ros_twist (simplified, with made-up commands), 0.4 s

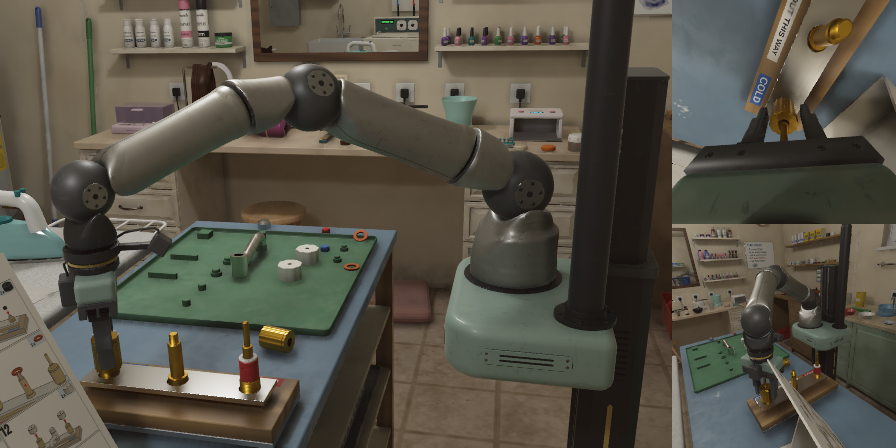R 567 428 82, 0 0 -100, -52 86 0, 46. Base. Camera 48 1176 538, 24 -92 -32, -97 -24 -3

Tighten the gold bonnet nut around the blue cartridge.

twist: {linear: {x: 0.000, y: 0.001, z: 0.001}, angular: {x: 0.00, y: 0.00, z: 0.11}}
gripper: {position: 0.046}
cmd_vel: {linear: {x: 0.000, y: 0.000}, angular: {z: 0.000}}
